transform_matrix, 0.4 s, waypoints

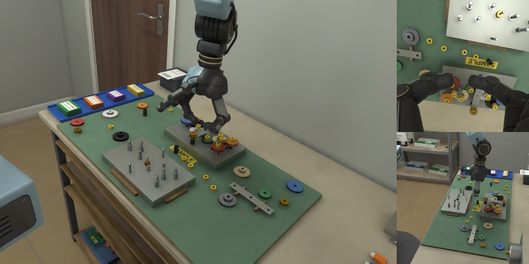R 663 -49 161, -5 1 -100, 6 100 0, 22, tips 0 -27 158, 30 125 157, 0 19 160, -30 125 157. Camera 47 -420 596, 72 44 -54, 57 -82 10
matrix: -0.997 0.058 -0.054 0.663 0.058 0.998 0.007 -0.049 0.054 0.004 -0.999 0.161; gripper: 0.022; thumb: 0.000 -0.027 0.158; index: 0.030 0.125 0.157; middle: 0.000 0.019 0.160; ring: -0.030 0.125 0.157

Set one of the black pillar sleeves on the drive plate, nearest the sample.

matrix: -0.995 0.072 -0.068 0.669 0.072 0.997 0.007 -0.021 0.068 0.002 -0.998 0.134; gripper: 0.016; thumb: 0.000 -0.022 0.156; index: 0.030 0.123 0.158; middle: 0.000 0.014 0.158; ring: -0.030 0.123 0.158
